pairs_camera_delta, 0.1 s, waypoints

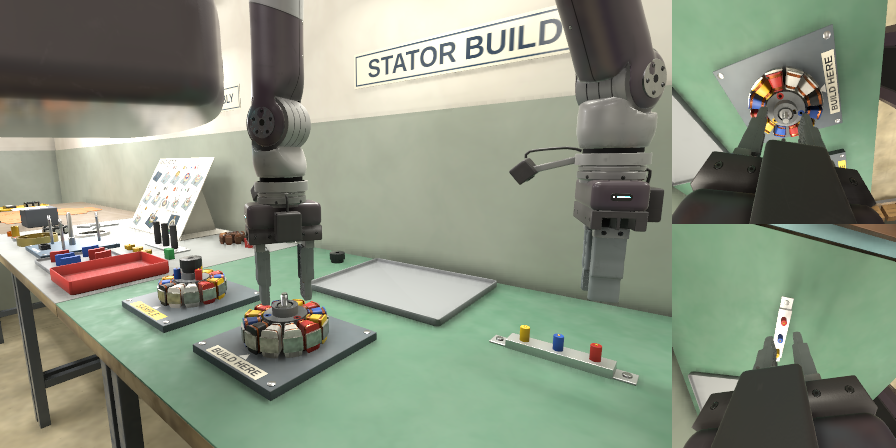R 305 71 459, 2 99 17, -36 16 -92, 26. L -69 93 544, 2 99 16, -95 7 -30, 46. Base. Camera 259, -2 -99 -17

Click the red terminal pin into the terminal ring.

R: position x=+7 y=+19 z=+0 rotation rx=-0.1 ry=-2.1 rz=-0.8 | L: position x=+2 y=-14 z=+11 rotation rx=+0.6 ry=+1.1 rz=+0.0 | base forward=+0 left=+0 turn_left=+0.0
